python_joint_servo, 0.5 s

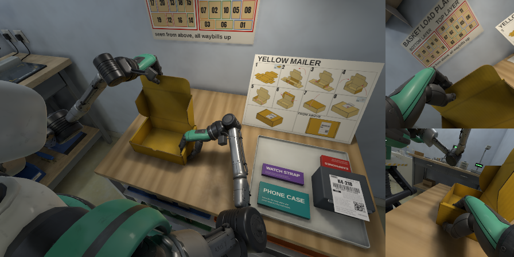R joints 45 30 -29 80 103 -98 -57, 445 -111 806, -43 30 -85, -2 94 34, 4, tips 18 33 124, 22 54 125, 4 51 126, -12 49 122, -28 74 109. L joints 73 16 -48 111 10 -99 51, 585 22 1053, 43 2 -90, -90 -2 -43, 3, tips 15 -35 125, 21 -55 126, 4 -53 126, -13 -56 122, -28 -63 109. Torso joints 189. Base. Camera 102 -327 1392, 61 30 -73, 35 -93 -9
right.servo_j([0.787, 0.532, -0.513, 1.397, 1.798, -1.713, -1.003])
right.gripper.move(0.004)
right.move_thumb(0.018, 0.033, 0.124)
right.move_index(0.022, 0.054, 0.125)
right.move_middle(0.004, 0.051, 0.126)
right.move_ring(-0.012, 0.049, 0.122)
right.move_little(-0.028, 0.074, 0.109)
left.servo_j([1.276, 0.286, -0.836, 1.940, 0.170, -1.734, 0.885])
left.gripper.move(0.003)
left.move_thumb(0.015, -0.035, 0.125)
left.move_index(0.021, -0.055, 0.126)
left.move_middle(0.004, -0.053, 0.126)
left.move_ring(-0.013, -0.056, 0.122)
left.move_little(-0.028, -0.063, 0.109)
torso.move(0.189)
base.move(0.000, 0.000, 0.000)

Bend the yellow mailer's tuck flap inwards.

right.servo_j([0.780, 0.518, -0.523, 1.354, 1.799, -1.717, -1.002])
right.gripper.move(0.000)
right.move_thumb(0.017, 0.049, 0.118)
right.move_index(0.021, 0.045, 0.121)
right.move_middle(0.004, 0.044, 0.122)
right.move_ring(-0.012, 0.046, 0.121)
right.move_little(-0.027, 0.073, 0.109)
left.servo_j([1.246, 0.326, -0.879, 1.995, 0.080, -1.669, 0.926])
left.gripper.move(0.000)
left.move_thumb(0.022, -0.084, 0.097)
left.move_index(0.019, -0.032, 0.113)
left.move_middle(0.005, -0.042, 0.118)
left.move_ring(-0.011, -0.049, 0.119)
left.move_little(-0.027, -0.059, 0.108)
